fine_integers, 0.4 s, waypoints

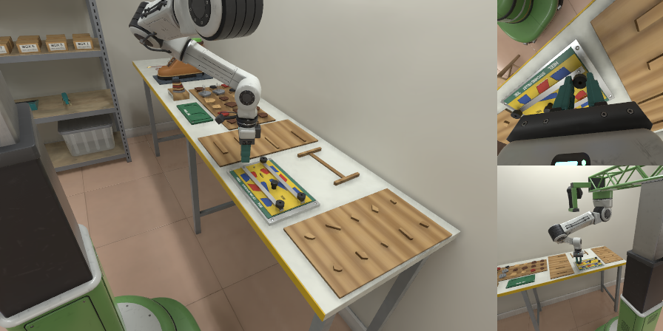R 502 149 924, 0 0 -100, 52 86 0, 26. Base. Camera 20 -512 1450, 50 66 -57, 82 -57 5
50217,14943,92442,8409,30249,27,2587,0,0,0

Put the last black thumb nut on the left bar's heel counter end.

49909,14956,91660,8259,30324,-65,7,-4,1,0
